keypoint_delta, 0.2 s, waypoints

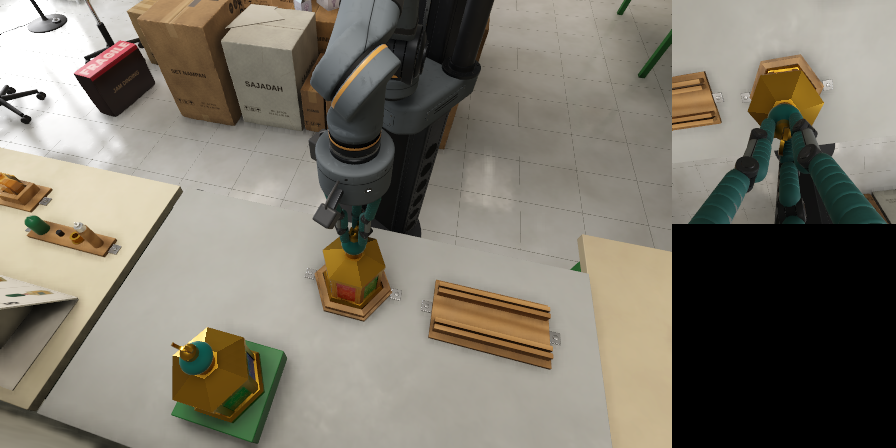R 20 507 327, 2 100 -1, -95 2 -31, 20. Base. Camera 718, -2 83 56, 100 2 0

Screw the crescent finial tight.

R500500498480500496517500509
